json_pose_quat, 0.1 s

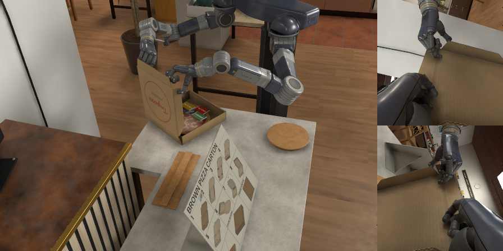R 659 -45 292, 63 24 -74, 6 93 35, 37, tips 15 11 113, 15 83 114, 6 44 74, -10 40 66, -22 39 60. L 640 148 292, 67 -11 -73, -23 91 -35, 37, tips 15 -11 113, 15 -84 115, 7 -44 74, -10 -40 66, -21 -39 60. Base. Camera 1284 1290 1121, -42 -67 -62, -82 56 -5
{"right": {"position": [0.659, -0.045, 0.292], "rotation": [0.326, 0.088, 0.928, 0.159], "gripper": 0.037, "thumb": [0.015, 0.011, 0.113], "index": [0.015, 0.083, 0.114], "middle": [0.006, 0.044, 0.074], "ring": [-0.010, 0.040, 0.066], "little": [-0.022, 0.039, 0.060]}, "left": {"position": [0.640, 0.148, 0.292], "rotation": [0.342, -0.176, 0.914, -0.127], "gripper": 0.037, "thumb": [0.015, -0.011, 0.113], "index": [0.015, -0.084, 0.115], "middle": [0.007, -0.044, 0.074], "ring": [-0.010, -0.040, 0.066], "little": [-0.021, -0.039, 0.060]}, "base": [0.000, 0.000, 0.000]}

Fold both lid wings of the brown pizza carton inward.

{"right": {"position": [0.659, -0.041, 0.291], "rotation": [0.324, 0.085, 0.928, 0.164], "gripper": 0.034, "thumb": [0.018, 0.014, 0.112], "little": [-0.021, 0.039, 0.060]}, "left": {"position": [0.640, 0.144, 0.290], "rotation": [0.340, -0.175, 0.915, -0.129], "gripper": 0.034, "thumb": [0.018, -0.015, 0.113]}}
